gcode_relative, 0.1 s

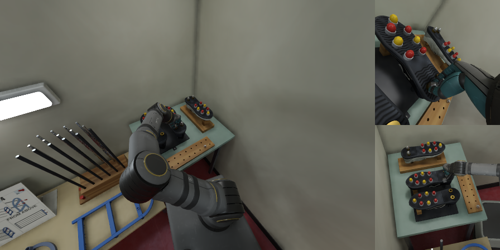R 496 45 936, 0 1 -100, 46 -89 -1, 4, tips 14 28 104, 13 51 106, 5 37 53. Base. Camera 14 135 1490, 63 -21 -75, -32 -95 0

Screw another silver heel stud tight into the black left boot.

G91 G1 X0.0 Y0.0 Z0.0 A-0.2 B-0.1 C-5.4 S0.0
